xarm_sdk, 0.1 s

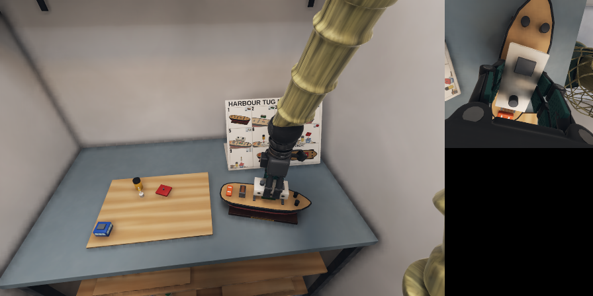R 545 -219 130, -1 0 -100, -96 27 1, 55. Camera 135 -10 660, 76 -8 -65, -11 -99 0
arm.set_servo_cartesian([544.9, -218.7, 129.5, 179.7, -0.2, -106.0])
arm.set_gripper_position(418)

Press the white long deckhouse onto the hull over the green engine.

arm.set_servo_cartesian([544.1, -218.2, 130.2, 179.8, -0.5, -105.9])
arm.set_gripper_position(343)
